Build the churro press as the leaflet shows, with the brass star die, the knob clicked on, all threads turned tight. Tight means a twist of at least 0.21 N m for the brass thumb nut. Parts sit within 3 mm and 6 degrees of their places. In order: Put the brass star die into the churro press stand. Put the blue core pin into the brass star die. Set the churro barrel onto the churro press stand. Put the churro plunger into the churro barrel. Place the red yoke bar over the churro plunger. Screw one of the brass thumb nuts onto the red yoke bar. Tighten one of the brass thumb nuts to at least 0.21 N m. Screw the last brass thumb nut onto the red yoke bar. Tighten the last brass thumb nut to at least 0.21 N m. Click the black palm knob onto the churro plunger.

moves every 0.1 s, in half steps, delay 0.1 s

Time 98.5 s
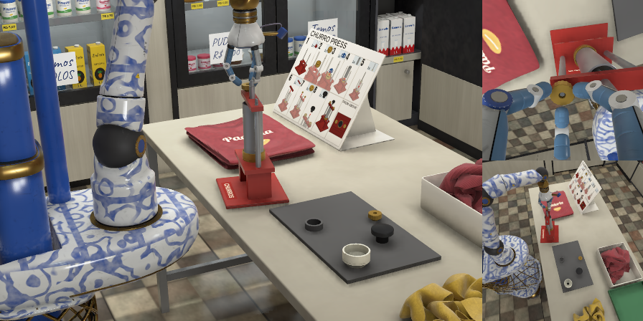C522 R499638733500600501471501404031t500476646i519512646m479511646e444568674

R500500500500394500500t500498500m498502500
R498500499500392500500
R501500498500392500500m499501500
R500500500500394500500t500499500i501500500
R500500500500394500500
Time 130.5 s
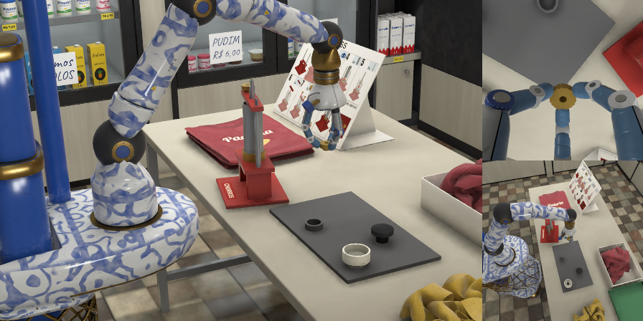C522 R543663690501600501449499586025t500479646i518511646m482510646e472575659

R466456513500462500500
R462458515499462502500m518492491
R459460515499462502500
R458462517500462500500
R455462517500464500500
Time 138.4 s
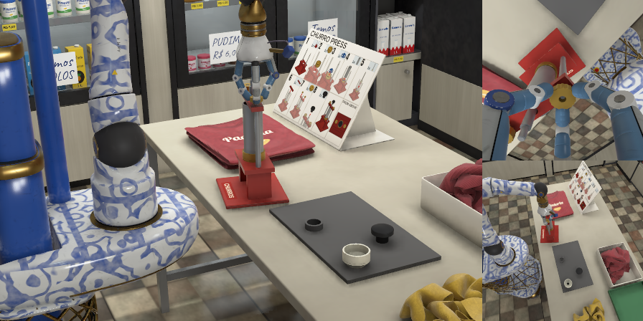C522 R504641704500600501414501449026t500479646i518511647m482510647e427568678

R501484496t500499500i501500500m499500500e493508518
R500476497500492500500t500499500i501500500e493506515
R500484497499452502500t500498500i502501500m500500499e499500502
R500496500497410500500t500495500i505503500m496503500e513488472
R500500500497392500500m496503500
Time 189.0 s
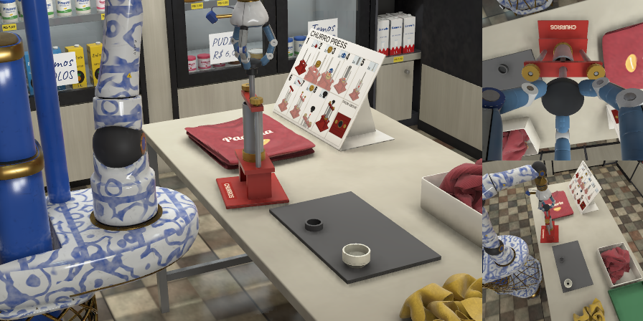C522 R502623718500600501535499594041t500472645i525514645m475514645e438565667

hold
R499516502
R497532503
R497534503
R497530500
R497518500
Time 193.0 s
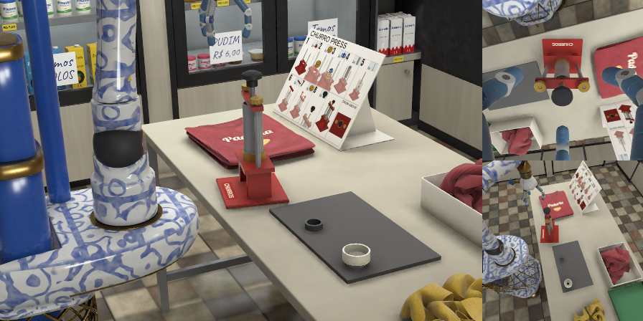C522 R484605716500600501535500594100t500442647i550529647m450529647e435563655

done
